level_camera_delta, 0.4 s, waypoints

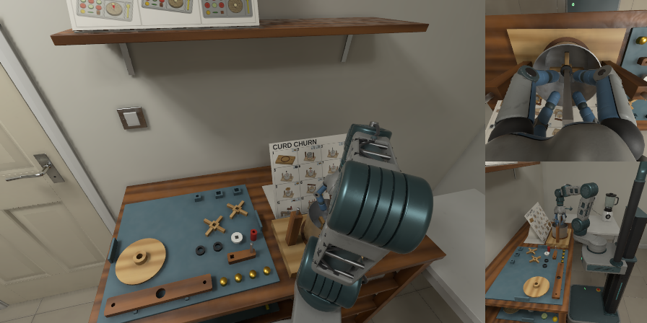R 287 539 438, 0 100 0, -83 0 56, 43, tips 0 -30 158, 31 0 158, 0 31 158, -30 0 158. Base. Head -13 38. Camera 709, 0 62 79, 100 0 0

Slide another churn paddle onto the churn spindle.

R500484500500499500539t500477500i523500500m500523500r477500500 B500500500 E501500
